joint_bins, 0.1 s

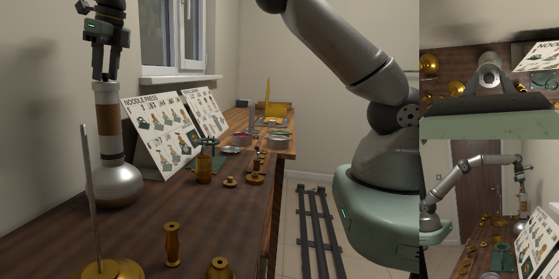R joints -5 41 12 50 -11 77 15, 715 115 341, 21 0 -98, 0 -100 0, 46. Torso joints 517. Base. Camera 272 661 350, 29 -92 -26, -95 -30 1

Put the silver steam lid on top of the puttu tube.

128 128 128 122 128 134 127 107 128 128 128 128
